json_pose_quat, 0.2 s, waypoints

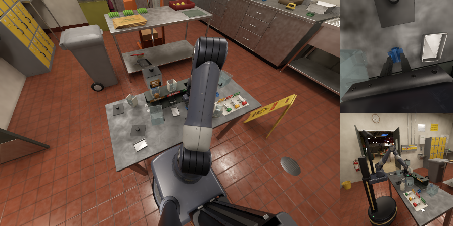R 445 -226 48, 1 -1 -100, -3 100 -1, 24. Base. Head -24 56. Camera 6 124 751, 51 -22 -83, -40 -92 0
{"arm": {"position": [0.445, -0.226, 0.048], "rotation": [0.005, -0.015, 1.000, -0.003], "gripper": 0.024}, "base": [0.000, 0.000, 0.000], "head": [-0.411, 0.981]}

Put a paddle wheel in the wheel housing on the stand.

{"arm": {"position": [0.445, -0.227, 0.048], "gripper": 0.018}, "head": [-0.410, 0.980]}
